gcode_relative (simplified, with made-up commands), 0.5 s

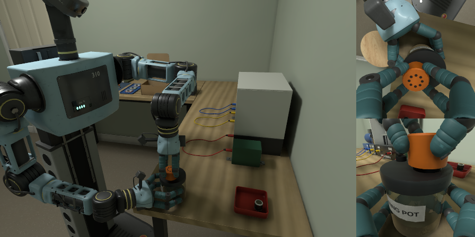R 438 10 840, 51 85 -14, 86 -52 1, 76, tips 19 -45 131, 19 47 131, -19 47 131, -19 -45 131. L 446 -3 922, 0 0 -100, -47 88 0, 19, tips 19 17 130, 19 -18 130, -19 -17 130, -19 18 130. Base. Camera 774 -462 1364, -49 77 -42, 85 52 -4

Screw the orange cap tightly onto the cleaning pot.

T1 G91 G1 X0.0 Y0.0 Z0.0 A0.0 B0.0 C0.0 S60.8
T2 G91 G1 X-0.2 Y-0.6 Z0.9 A0.3 B-0.4 C0.9 S23.3
T2 M100 (thumb) 1.1 13.5 3.2
T2 M100 (index) -1.0 -19.1 6.2
T2 M100 (middle) -1.0 -20.2 6.7
T2 M100 (ring) -1.0 20.3 6.7
